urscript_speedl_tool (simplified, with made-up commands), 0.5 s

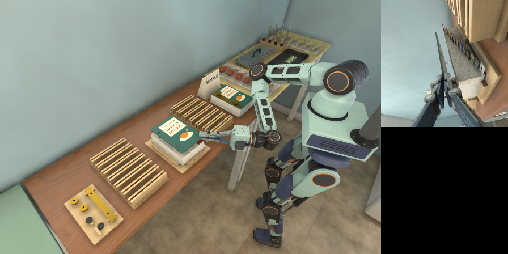R 70 662 640, -100 0 7, 0 100 0, 3. Base. Camera 744, 2 69 72, 100 -2 0

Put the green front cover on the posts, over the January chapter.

speedl(in_tool([-0.003, -0.001, 0.001, -0.19, 0.00, -0.23]), a=5)
rq_move(231)
set_base([0.000, 0.000, 0.000])
